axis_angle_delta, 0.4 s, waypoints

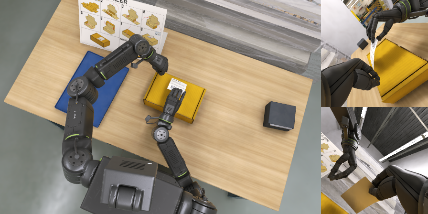R 512 22 976, 90 -3 -43, 44 0 90, 0, tips 13 35 103, 17 43 105, 4 42 105, -9 50 101, -28 56 95. L 583 125 936, 0 0 -100, -1 100 0, 0, tips 13 -38 104, 18 -46 105, 3 -41 105, -11 -42 102, -23 -43 92. Base. Camera 95 -60 2165, 26 9 -96, 37 -93 1

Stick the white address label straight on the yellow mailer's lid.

right position: -0.2 -1.7 -0.9; rotation: -1.00 0.07 0.00 5.3; thumb: 0.1 1.3 -0.5; index: -0.1 -0.9 -0.4; middle: -0.1 -0.4 -0.2; ring: 0.0 0.0 0.0; little: 0.0 0.0 0.0
left position: 0.0 0.0 0.0; thumb: 0.0 -0.2 -0.1; index: -0.1 0.2 -0.1; middle: 0.0 0.1 -0.1; ring: 0.0 0.0 0.0; little: 0.0 -0.1 0.0
base: 0.0 0.0 0.0
